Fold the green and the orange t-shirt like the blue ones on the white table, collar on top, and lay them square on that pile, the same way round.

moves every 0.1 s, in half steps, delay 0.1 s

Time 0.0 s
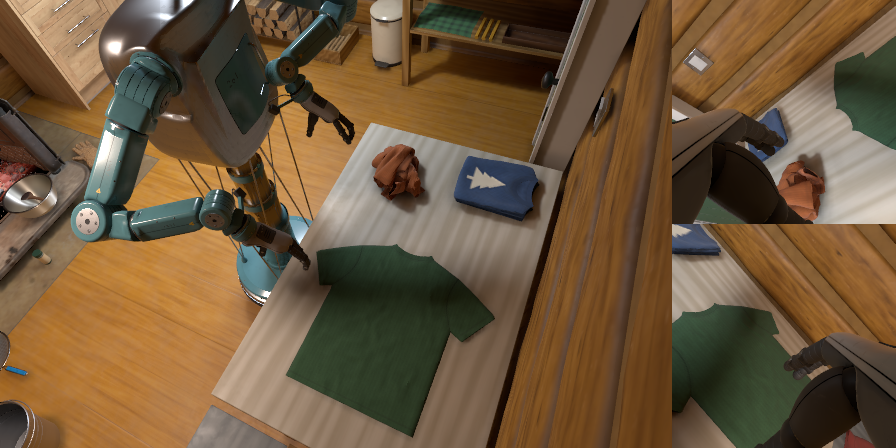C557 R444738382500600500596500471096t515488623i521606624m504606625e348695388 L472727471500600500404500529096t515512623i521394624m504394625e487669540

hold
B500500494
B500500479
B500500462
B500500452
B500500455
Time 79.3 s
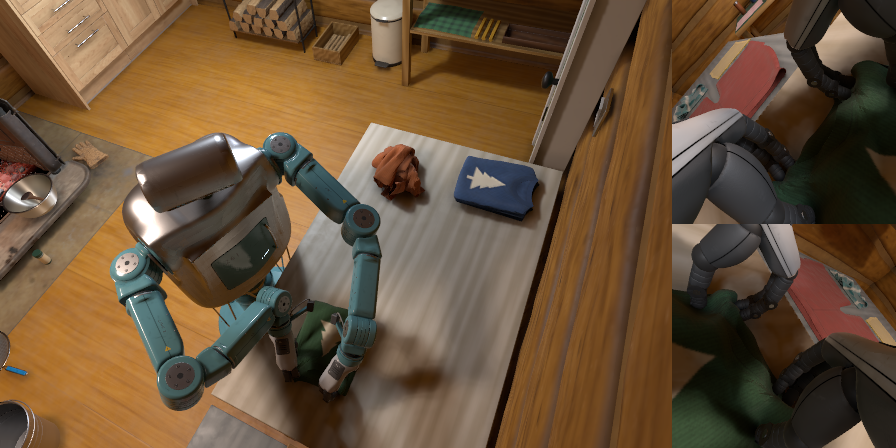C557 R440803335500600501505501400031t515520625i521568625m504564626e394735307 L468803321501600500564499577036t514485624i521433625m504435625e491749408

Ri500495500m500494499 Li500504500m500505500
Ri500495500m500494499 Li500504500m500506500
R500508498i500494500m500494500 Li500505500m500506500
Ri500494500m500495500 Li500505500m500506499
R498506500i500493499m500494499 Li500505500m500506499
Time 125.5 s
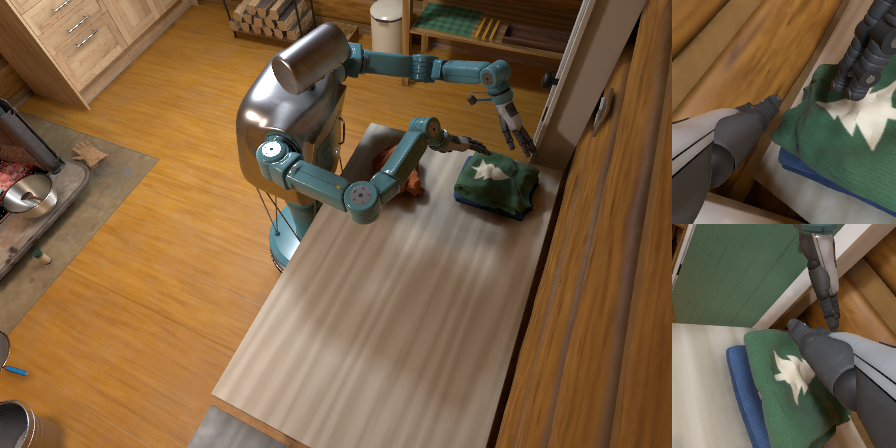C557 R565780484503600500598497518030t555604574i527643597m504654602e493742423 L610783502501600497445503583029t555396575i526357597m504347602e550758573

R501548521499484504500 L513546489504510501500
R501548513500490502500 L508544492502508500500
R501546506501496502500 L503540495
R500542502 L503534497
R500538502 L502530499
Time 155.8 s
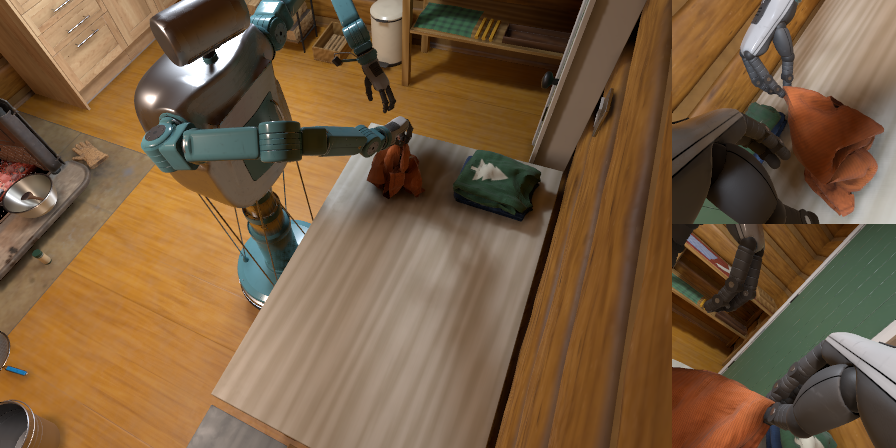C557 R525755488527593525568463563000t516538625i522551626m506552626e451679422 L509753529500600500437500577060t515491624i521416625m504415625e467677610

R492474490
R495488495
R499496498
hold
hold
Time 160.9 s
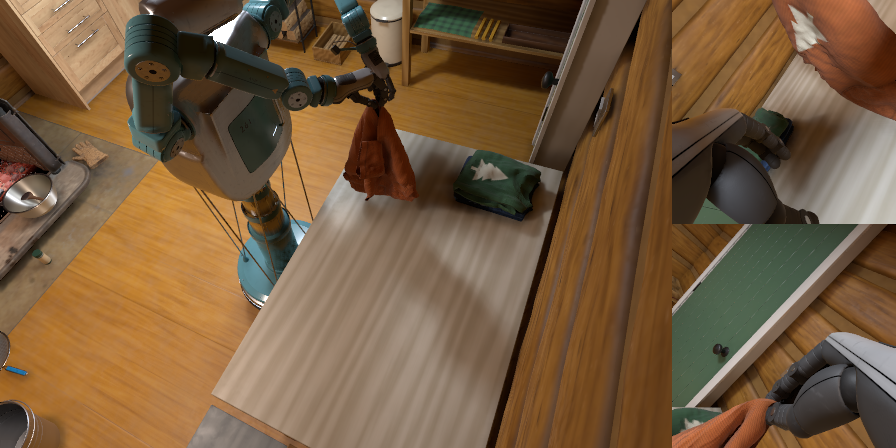C557 R506684455548586515582450527000t515538625i522551626m506552626e408614421 L509741529500600500437500577060t515491624i521416625m504415625e465670611

R500458500e498460500 L500458500e495472505
R500458500e498460500 L500458500e495472503
R500456500e498460500 L500456500e495470503
R500460500e500460500 L500460500e497472503
R500458500e500460500 L500458500e497470503
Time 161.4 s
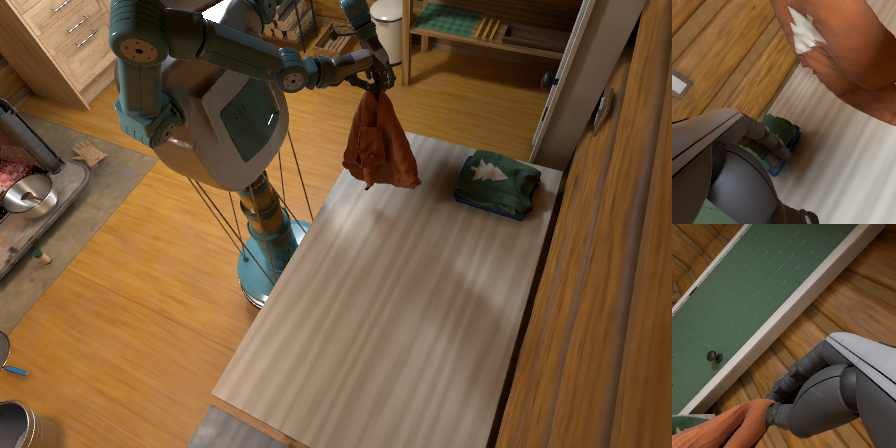C557 R506672455548587515582450527000t515538625i522551626m506552626e407603421 L509729529500600500437500577060t515491624i521416625m504415625e464663612

R500460498e500460500 L500460500e497470503
R500458498e498460500 L500458500e497470503
R500460500e500460500 L500460500e498470501
R500458500e500460500 L500458500e498468501
R500458500e500460500 L500460500e498468501
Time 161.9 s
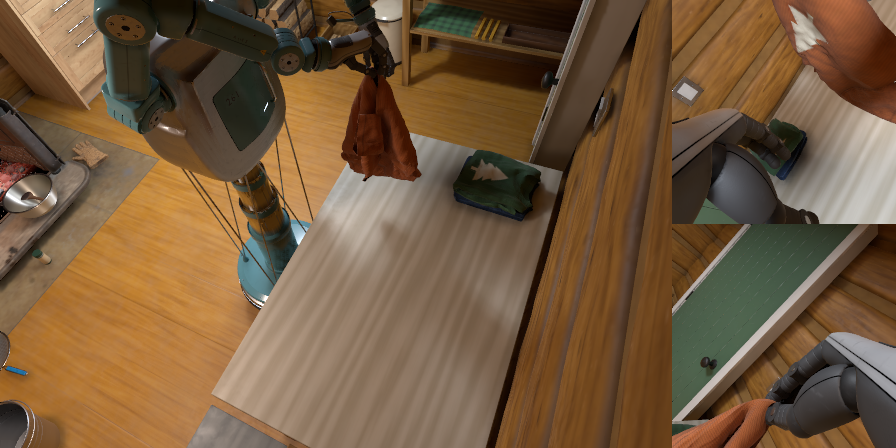C557 R506661455548586515582450527000t515538625i522551626m506552626e407593421 L509719529500600500437500577060t515491624i521416625m504415625e464655612

R500460500e500460498 L500460500e498468501
R500458500e500460498 L500458500e498466501
R500458500e500458500 L500458500e498464501
R500456500e498458500 L500456498e498462501
R500458500e500460500 L500458498e500464500
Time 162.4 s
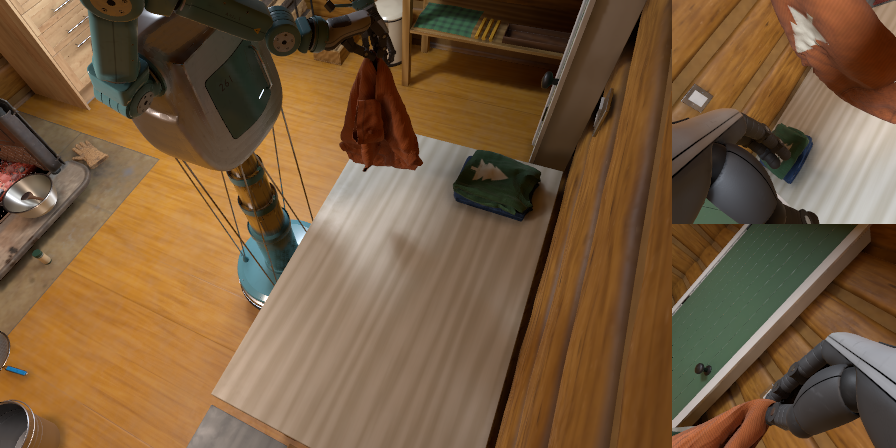C557 R506650455548587516582450527000t515538625i522551626m506552626e407582421 L509708529500600500437500577060t515491624i521416625m504415625e463646612

R500460500e500460500 L500462500e498466501
R500466498e504462501 L500466500e498468501
R500476500e506468501 L500474500e500474500
R500488500e506482501 L500488500
Re502494500
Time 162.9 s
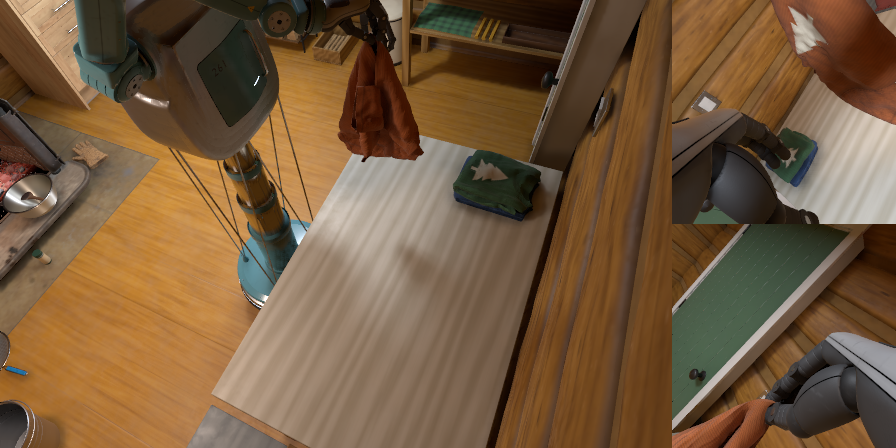C557 R506641455548586515582450527000t515538625i522551626m506552626e408572421 L509698529500600500437500577060t515491624i521416625m504415625e463637612

hold
L500498500
hold
hold
hold
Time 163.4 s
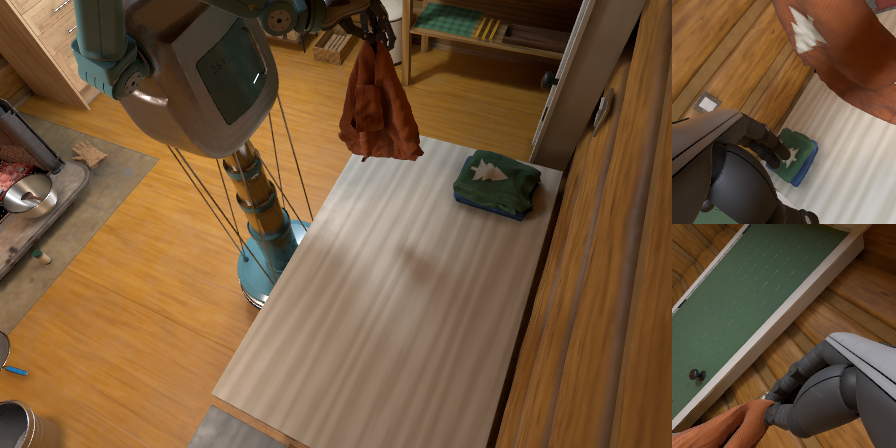C557 R506641455548587515582450527000t515538625i522551626m506552626e408571421 L509698529500600500437500577060t515491624i521416625m504415625e463637612

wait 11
B500499500
B500492500
B500480499
B500468499
B500457499
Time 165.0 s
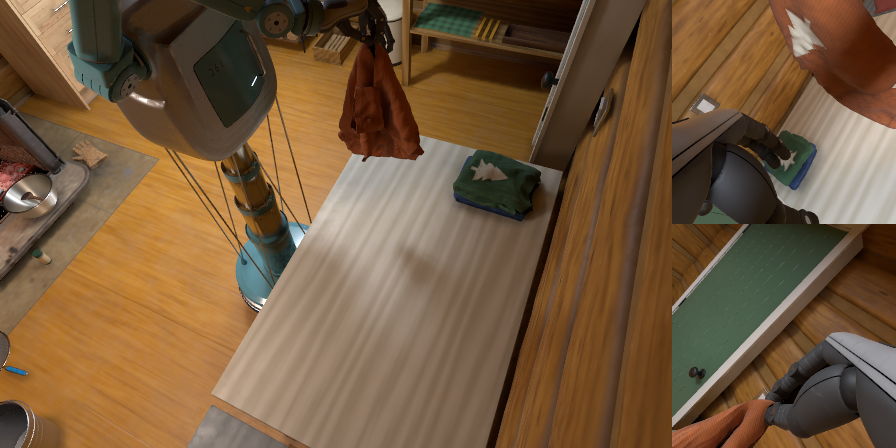C557 R505641453548587515582450527000t515538625i522551626m506552626e406571417 L508698526499600500437500577060t515491624i521416625m504415625e461637609

B499448499
B499441498
B499438498
B499437498
B500439499
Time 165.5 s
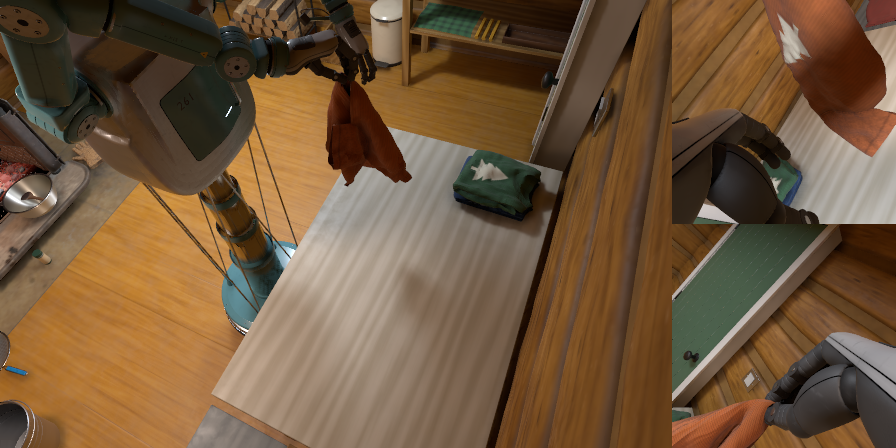C557 R490640422548587515582450526000t515538625i522551626m506552626e393571391 L493698495500600500437500578060t515491624i521416625m504415625e449637582

B500443499
B499449499
B499457499
B500468499
B500480499
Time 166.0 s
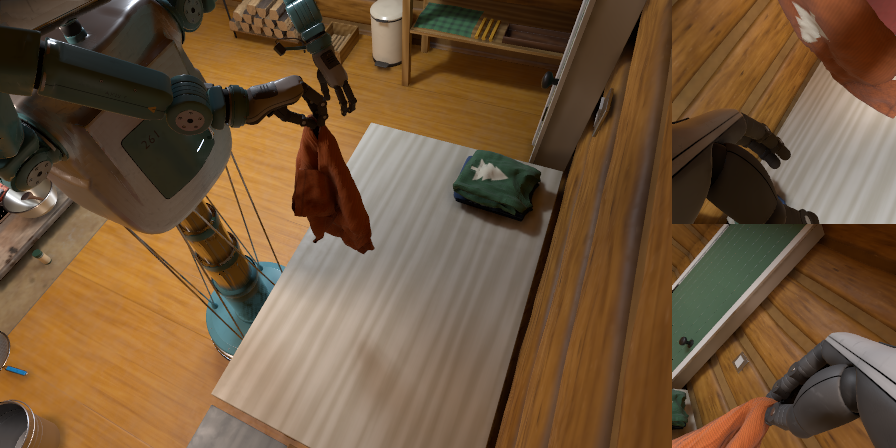C557 R477640397548586515582450526000t515538625i522551626m506552626e379571364 L481698471500600500437500578060t515491624i521416625m504415625e436637555

B500491499
hold
hold
hold
hold
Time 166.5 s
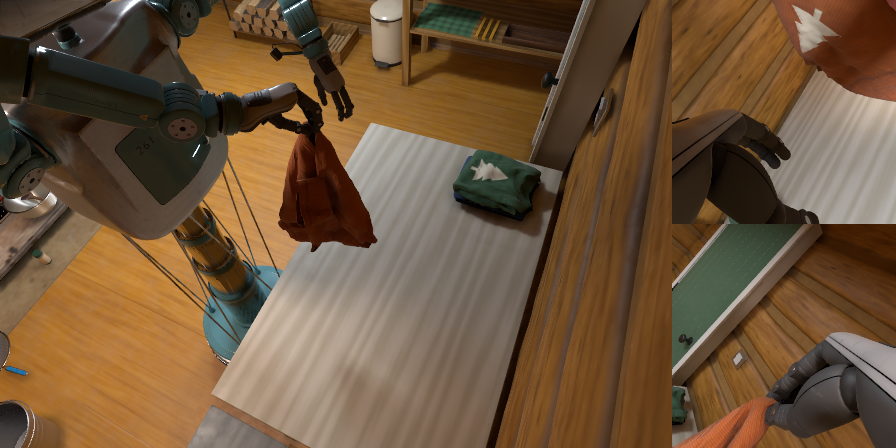C557 R475640393548587515583450526000t515538625i522551626m506552626e376571359 L479698466500600500438500578060t515491624i521416625m504415625e434637550

hold
hold
hold
hold
hold
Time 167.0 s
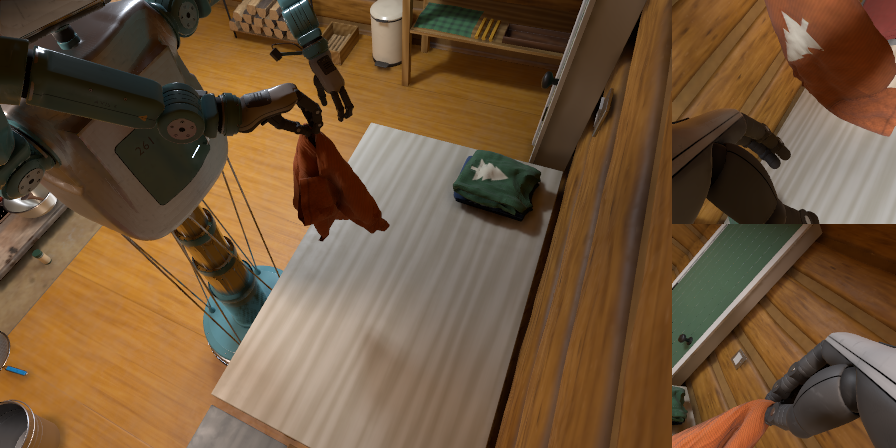C557 R475640392548587515583450526000t515538625i522551626m506552626e376571359 L479698466500600500438500578060t515491624i521416625m504415625e434637550

hold
hold
hold
hold
hold
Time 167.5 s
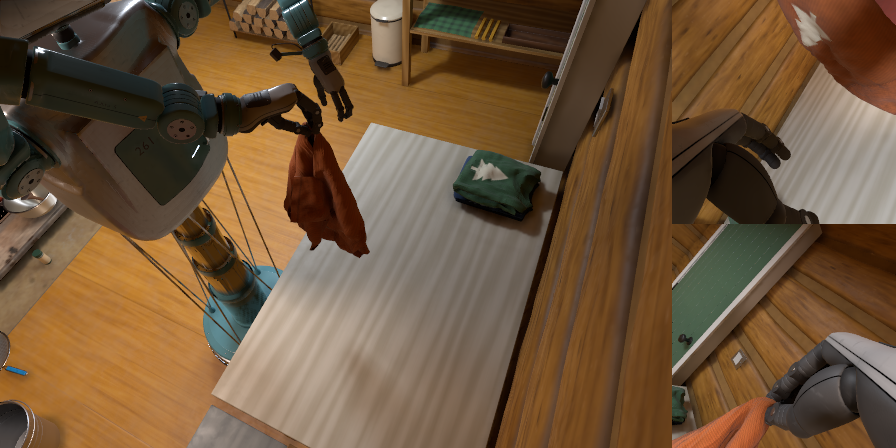C557 R475640392548586515583450526000t515538625i522551626m506552626e376571359 L479698466500600500438500578060t515491624i521416625m504415625e434637550

hold
hold
hold
hold
hold
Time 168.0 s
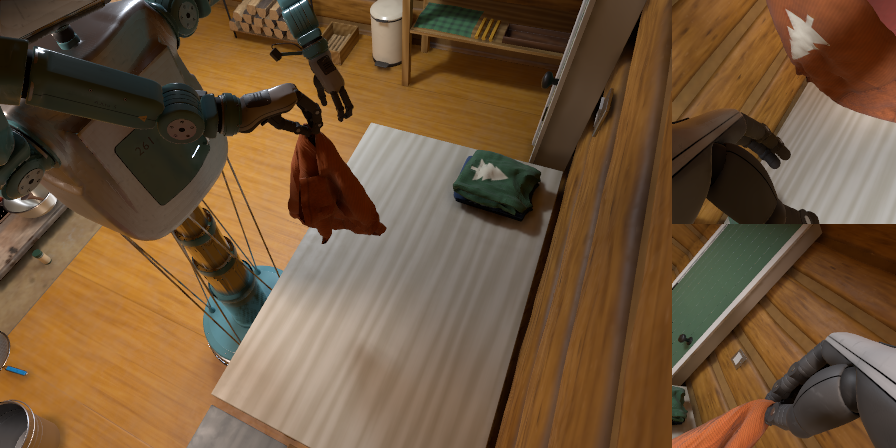C557 R475640392548586515583450526000t515538625i522551626m506552626e376571359 L479698466500600500438500578060t515491624i521416625m504415625e434637550

hold
hold
hold
hold
hold
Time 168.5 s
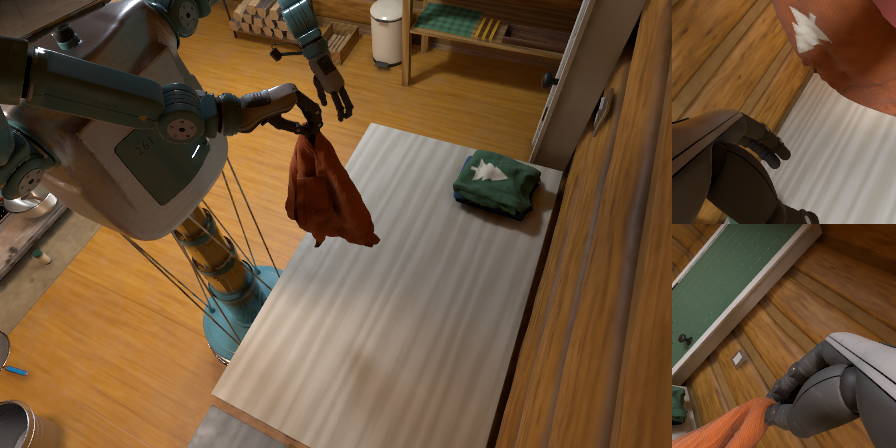C557 R475640392548586515583450526000t515538625i522551626m506552626e376571359 L479698466500600500438500578060t515491624i521416625m504415625e434637550

hold
hold
hold
hold
hold
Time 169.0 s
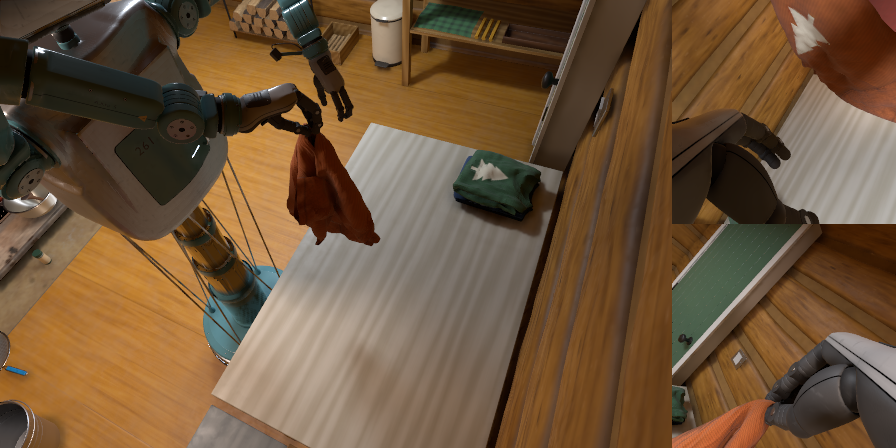C557 R475640392548586515583450526000t515538625i522551626m506552626e376571359 L479698466500600500438500578060t515491624i521416625m504415625e434637550

hold
hold
hold
hold
hold
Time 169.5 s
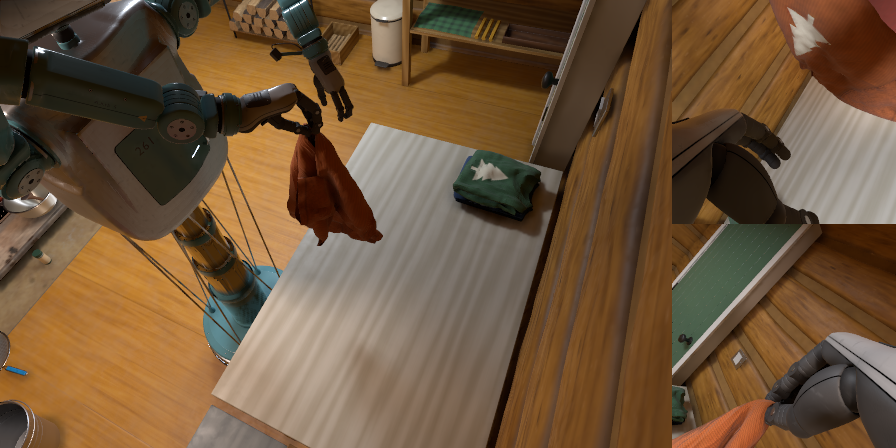C557 R475640392548586515583450526000t515538625i522551626m506552626e376571359 L479698466500600500438500578060t515491624i521416625m504415625e434637550

hold
hold
hold
hold
hold
hold
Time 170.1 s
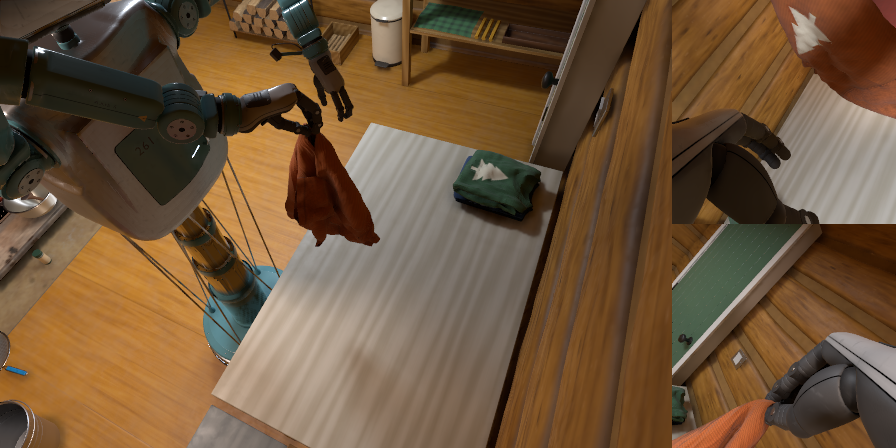C557 R475640392548586515583450526000t515538625i522551626m506552626e376571359 L479698466500600500438500578060t515491624i521416625m504415625e434637550

hold
hold
hold
hold
hold
hold
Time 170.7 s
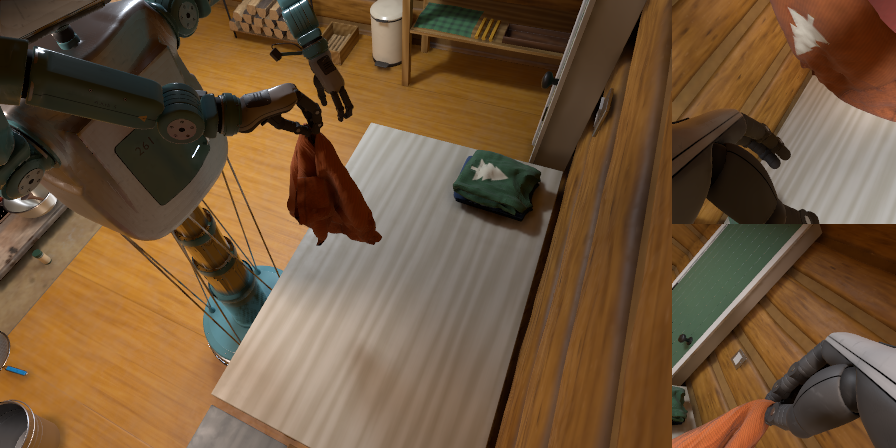C557 R475640392548586515583450526000t515538625i522551626m506552626e376571359 L479698466500600500438500578060t515491624i521416625m504415625e434637550

hold
hold
hold
hold
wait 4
R500502500499500504500 L500500498496498501500
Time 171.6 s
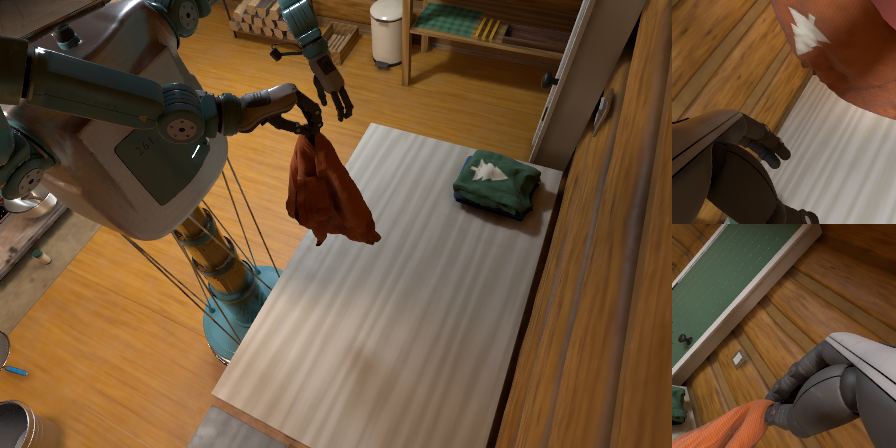C557 R475640392548586515583450526000t515538625i522551626m506552626e376571359 L479698466500600500438500578060t515491624i521416625m504415625e434637550

R500506498498500510500 L499502494491494502500
R502512499494500517500 L499504487486490505500
R503516497493500521500 L500506484484486506500
R505516495492500525500 L500510482480484507500
R508516494491500527500 L499512477477484509500
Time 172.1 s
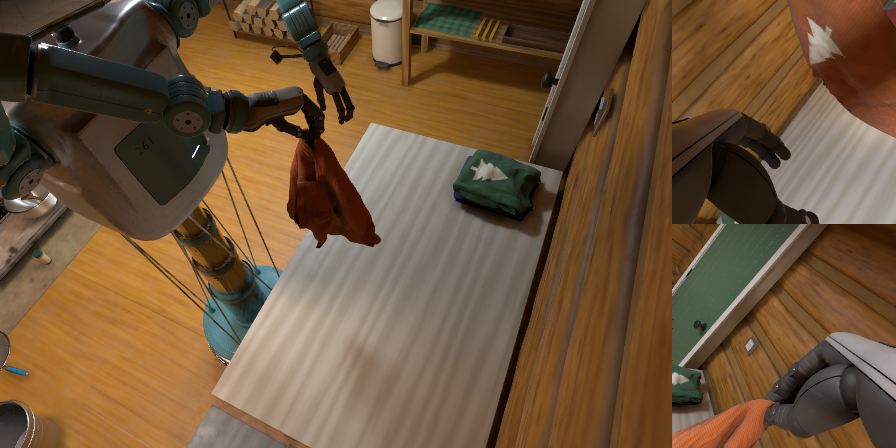C557 R475643391536592511588462528000t515538625i522551626m506552626e377572360 L478699463497599489431505572060t515491624i521416625m504415625e434636550

R508516492491498529500e525520483 L498512473475484508500e502514499
R509514490491498529500e527528472 L499512469475482508500e505514495
R510510484491500527500e529532472 L500512465476480507500
R510506486493502527500e529532480 L497516462473480510500
R509502488495508521500e525522492 L496518464473482510500
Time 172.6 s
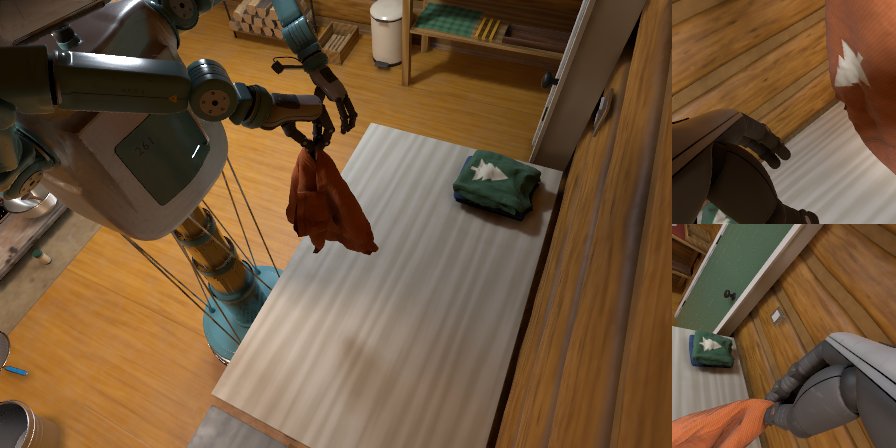C557 R476647388512599504595488530000t515538625i522551626m506552626e384577356 L478702454493594468420514559060t515491624i521416625m504415625e435640549

R508500485497516514500e516510502 L498520467475480508500
R508500483499522506500e508502510 L495522460473480510500
R509500480499526504500e505500514 L494522455473480510500
R512500476500526502500e505500514 L495522452473478510500
R512500474500528502500e506500510 L498524450471478509500
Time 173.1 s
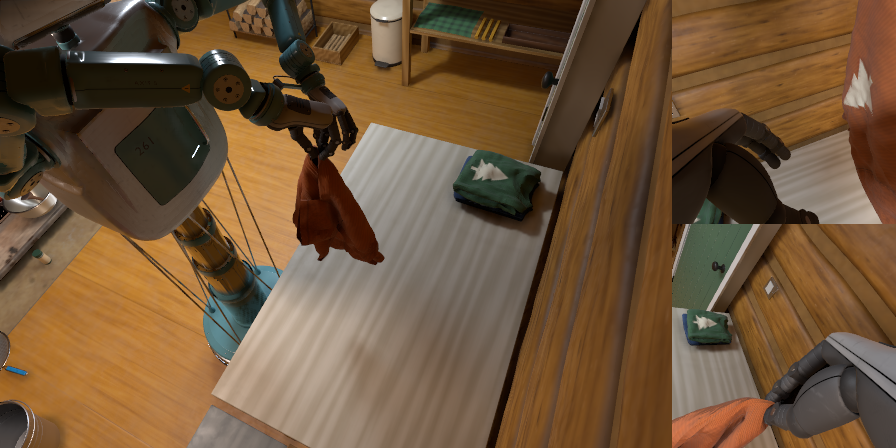C557 R479647384502600501599498513000t515538625i522551626m506552626e388580356 L477706443493583445410519540060t515491624i521416625m504415625e437650546

R512500474500528502500e508502508 L498526448471478509500
R514500475500528502500e510504509 L498526448473480508500
R514500475498528500500e510506509 L498524448473480508500
R512500476498528500500e508504510 L498522450473480508500
R511498478497528495500e504500517 L498522450475480508500
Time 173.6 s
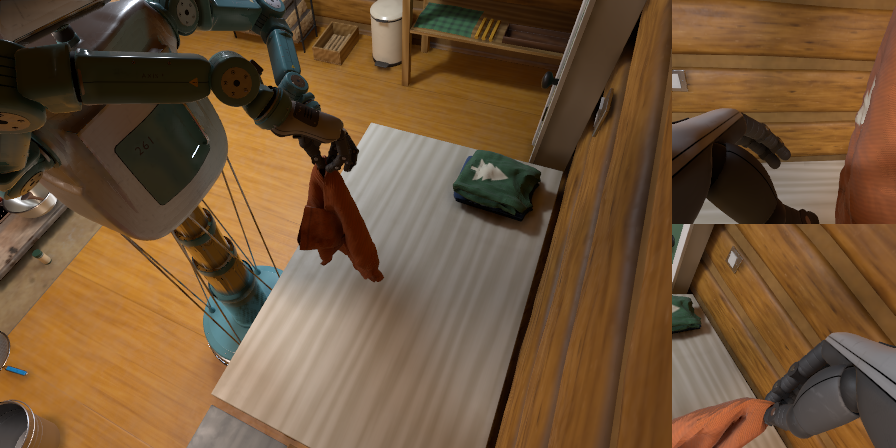C557 R482648377501600500599499488000t515538625i522551626m506552626e390581358 L477712428499566425403518517060t515491624i521416625m504415625e434672538

R511498480494530490500e503494523 L498522450475482508500
R511498480493532488500e502494527 L500522451477482509500
R511496480493532488500e504496528 L500522451478482507500
R511496480495532488500e506498526 L500520449478484507500
R513494480495532486500e507500522 L501520447476484507500
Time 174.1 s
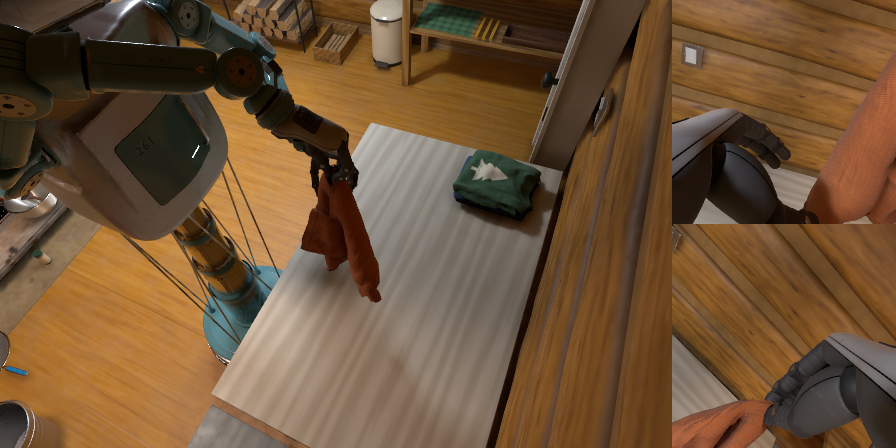C557 R486647371509599494592489461000t515538625i522551626m506552626e391581364 L477718415508549413401512498060t515491624i521416625m504415625e423694524

R513494480493532486500e509504521 L502520447476482507500
R513494480493530488500e514510518 L502520449478482507500
R511494482495528488500e515512514 L501518453480484507500
R510496484496526491500e515514508 L502516457482486508500
R509496488496520493500e513514505 L502512467486488505500e466518444
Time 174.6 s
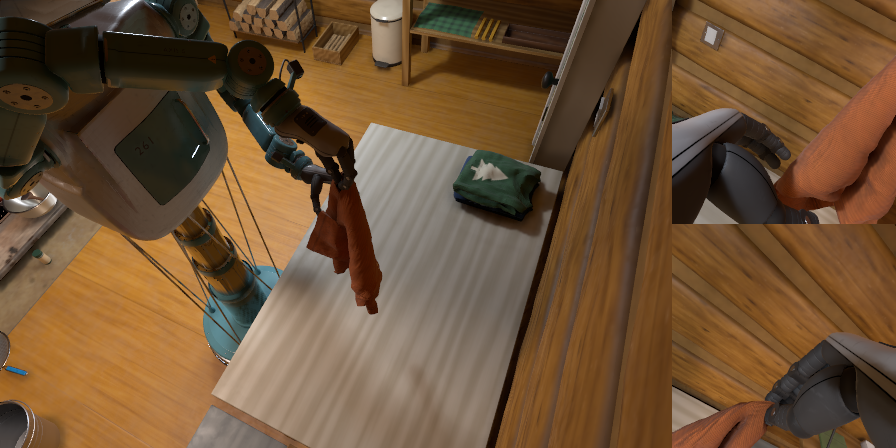C557 R489646366517597485576478439000t515538625i522551625m506552626e394582369 L478722401519531407402504481060t515491624i521416625m504415625e407707504

R508496494498514493500e509510504 L501508478489492503500e480510462
R502500499499508498500e506506501 L501504488
hold
L500500500
hold
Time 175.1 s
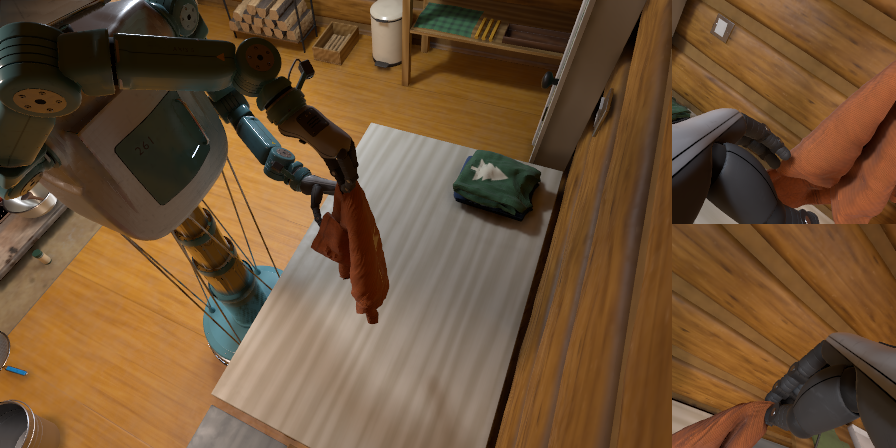C557 R490645364518597482569474432000t515538625i522551625m506552626e396584369 L478723397522526406403500477060t515491624i521416625m504415625e402710495

hold
hold
R500498500
hold
hold
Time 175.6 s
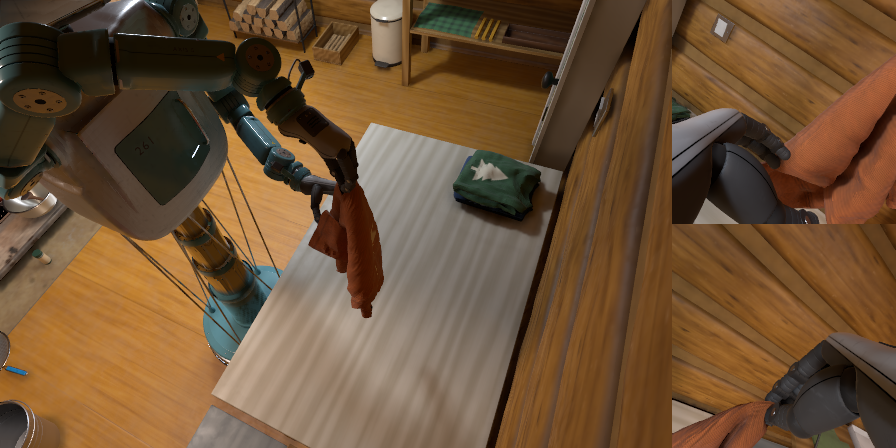C557 R490645364518597482569474433000t515538625i522551625m506552626e396585369 L478723397522526406403500477060t515491624i521416625m504415625e402710495

hold
hold
hold
hold
hold
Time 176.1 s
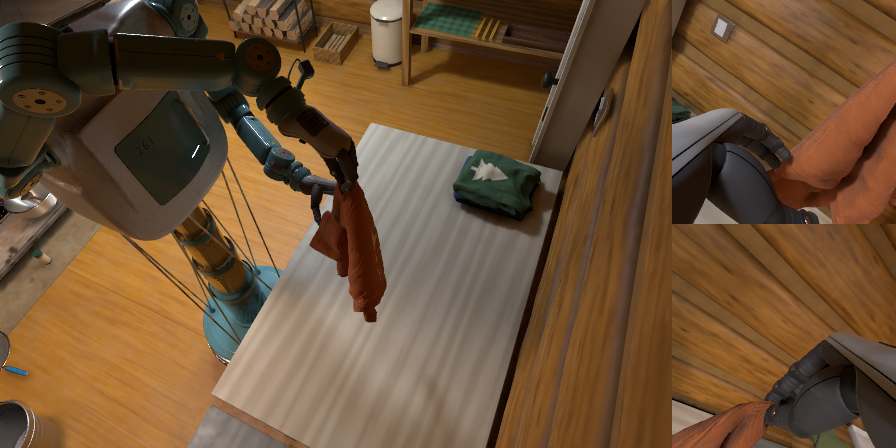C557 R490645364518597482569474433000t515538625i522551625m506552626e396584369 L478723397522526406403500477060t515491624i521416625m504415625e402710495

hold
hold
hold
hold
hold
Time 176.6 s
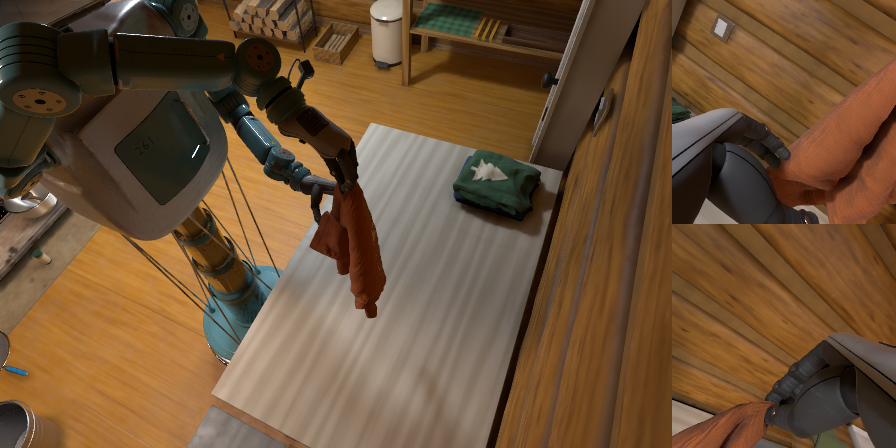C557 R490645364518597482569474433000t515538625i522551625m506552626e396584369 L478723397522526406403500477060t515491624i521416625m504415625e402710495

hold
hold
hold
hold
hold
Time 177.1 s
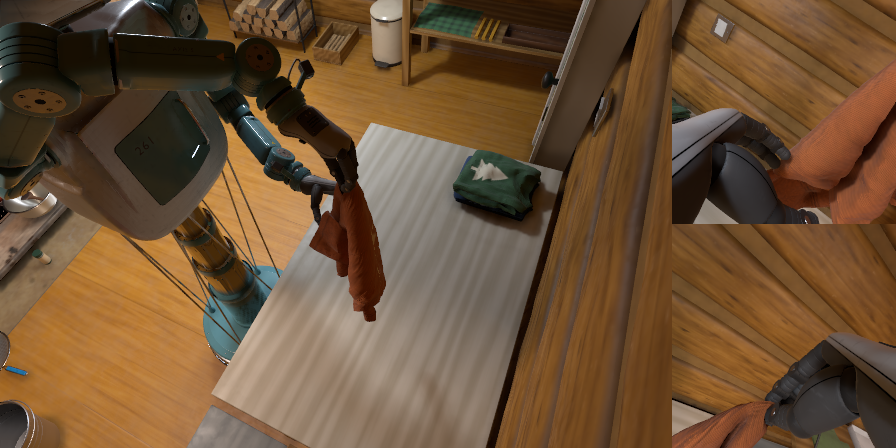C557 R490645364518597482569474433000t515538625i522551625m506552626e396584369 L478723397522526406403500477060t515491624i521416625m504415625e402710495

hold
hold
hold
hold
hold
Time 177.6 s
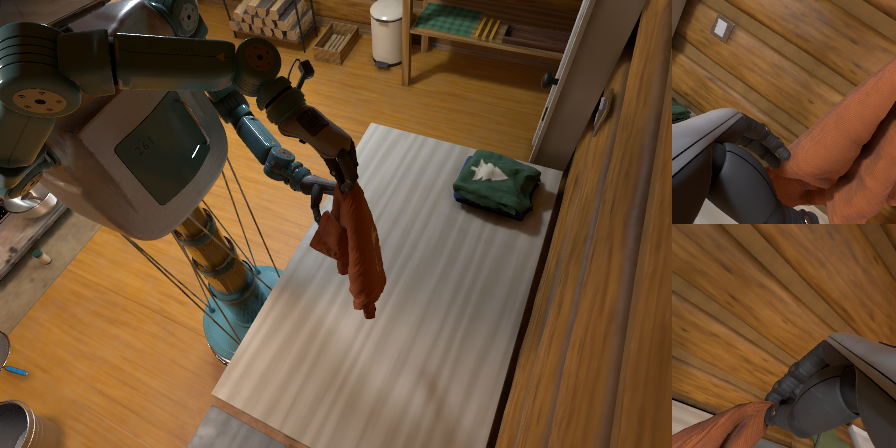C557 R490645364518597482569474433000t515538625i522551625m506552626e396584369 L478723397522526406403500477060t515491624i521416625m504415625e402710495

hold
hold
hold
hold
hold
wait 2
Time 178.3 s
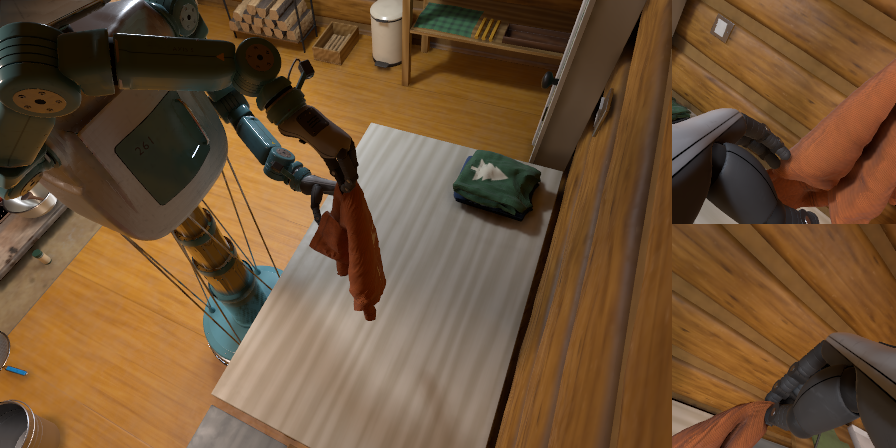C557 R490645364518597482569474433000t515538625i522551625m506552626e396584369 L478723397522526406403500477060t515491624i521416625m504415625e402710495

hold
hold
hold
R500498500 L498502501495500503500t500497500i500503500m500503500
R500494500e500502490 L493502502490500508500t500495500i500505500m500505500
R500490500e499504485 L491504504483502512500t500496500i500502500m500501500
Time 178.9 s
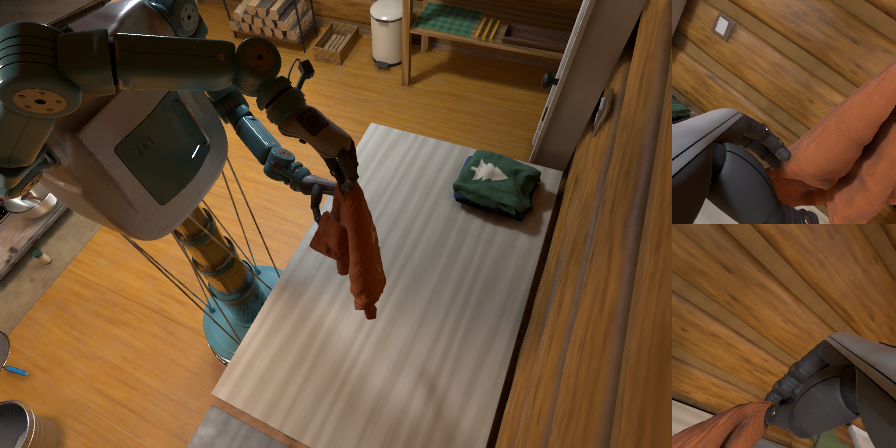C557 R490645364518597482569474433000t515538625i522551625m506552626e396584369 L478723397522524405403498477057t515489624i521418625m504417625e402710495

R500488498e499504485 L489506503478504515500t501485498i500509499m500505499
R500486498e499502487 L486508505475506519500t500497500i500502500m500502500
R500482500e498500489 L487506503473504520500t500502500i500499500
R500482502e498500489 L487506501470504522500
R500482500e498502489 L486506499470506522500
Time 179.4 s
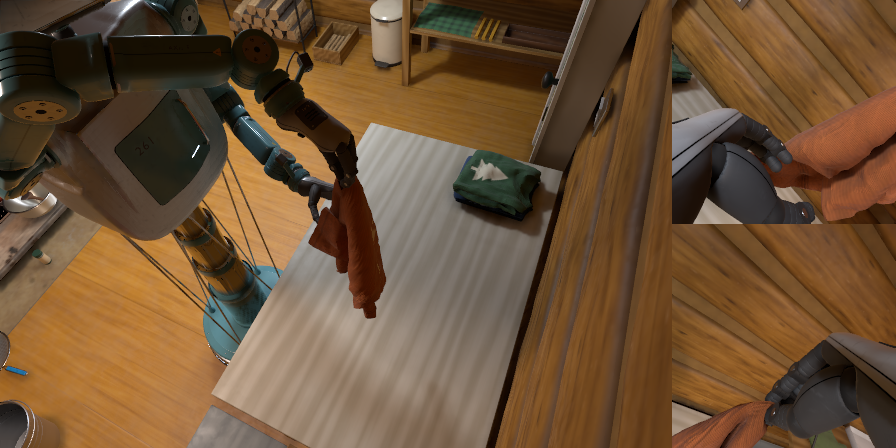C557 R490641364518597482569474433000t515538625i522551625m506552626e396585366 L475724398516506402404478483047t515483624i521422625m504421625e398710496

R500482498e498502489 L490506498471506520500
R500482500e498502489 L491506496471504520500
R500482502e500502490 L491504494470504522500
R500482500e500504492 L493506494472506522500
R500482498e500504492 L494506492471506520500
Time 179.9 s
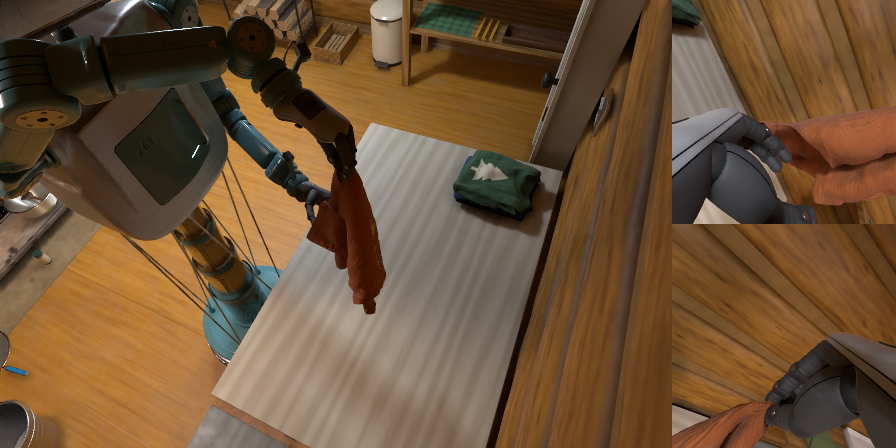C557 R490636364518597482569474433000t515538625i522551625m506552626e396586363 L472724397513481403410457496049t515485624i521421625m504421625e395710493

R502484500e500502492 L494504490471504520500e505502489
R500482500e500502492 L495502488470504522500
R500482500e500502492 L495504488472506522500
R500482500e498504491 L497504487472506522500
R500482500e499504494 L498502483471506520500e521500489
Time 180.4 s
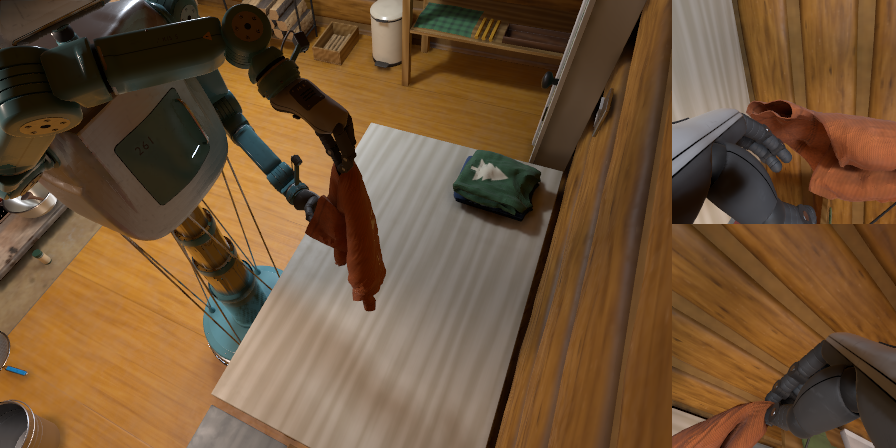C557 R490632364518597482569474433000t515538625i522551625m506552626e396586361 L470725394514460409418443512049t515485624i521421625m504421625e397710491

R500482500e499504494 L501500480471504520500e528500486
R500482500e501502494 L503500478473504520500e528498484
R500484500e501502494 L504500476472506522500e530498478
R500482500e501504496 L504498474470506522500e531496475
R500482502e501504496 L507496471470504522500e534496469
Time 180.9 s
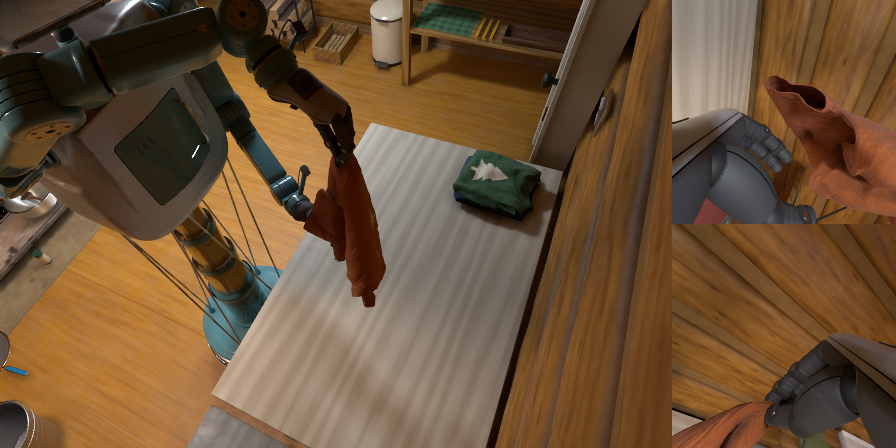C557 R490627364518597482569474433000t515538625i522551625m506552626e396587360 L471724389520439423433435534049t515485624i521421625m504421625e404710486

R500482500e501504496 L509496469471504520500e535492465
R500482500 L510494467471506520500e536490461
R500482500 L510494465473506520500e533488458
R500484502 L510494465474506521500e531486456
R500486500 L509494469477504519500e529484458
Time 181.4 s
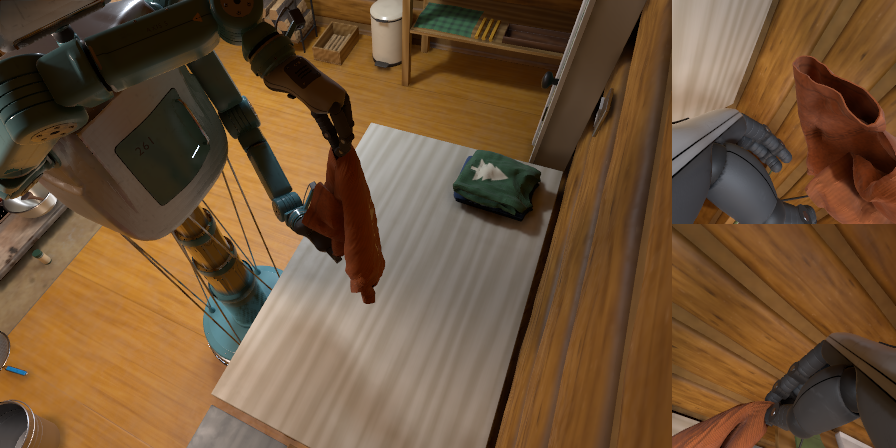C557 R490622364518597482569474433000t515538625i522551625m506552626e397588360 L474722381530425441447435555049t515485624i521421625m504421625e413708477

R500488500 L508496475482502514500e523486464
R500492500 L506498483487502509500
Re501506494 L504498491493502504500
R500498500
hold
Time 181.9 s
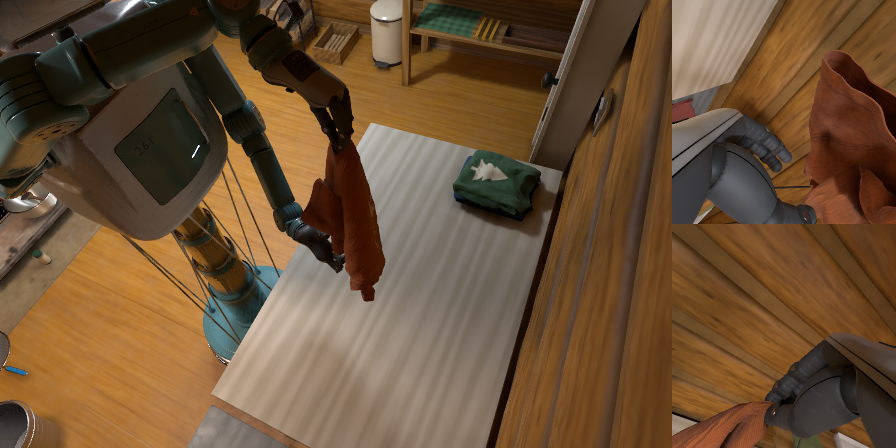C557 R490620364518597482569474433000t515538625i522551625m506552626e397588360 L476721377536421450454438564049t515485624i521421625m504421625e418705468

hold
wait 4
L504496493
L508490485
L511482478e517492488
L514480477e523488489
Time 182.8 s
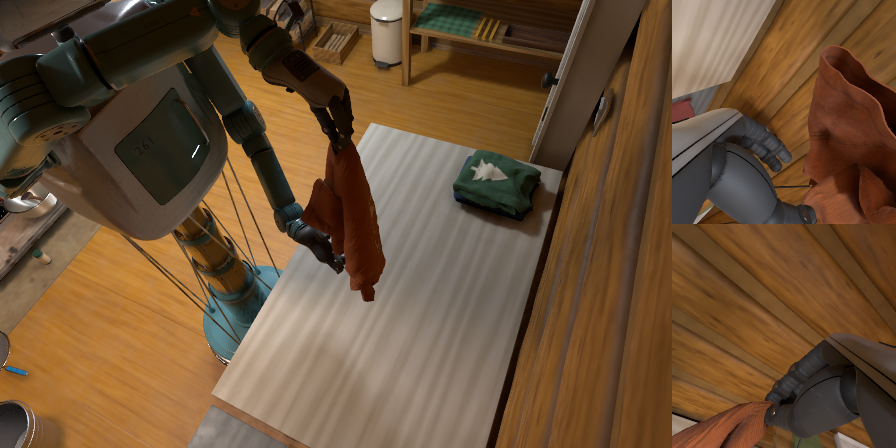C557 R490620364518597482569474433000t515538625i522551625m506552626e397588360 L477720376536421450454439564049t515485624i521421625m504421625e419704467

L515476479e523488491
L515474481
L514472483
L512470482
L509472488
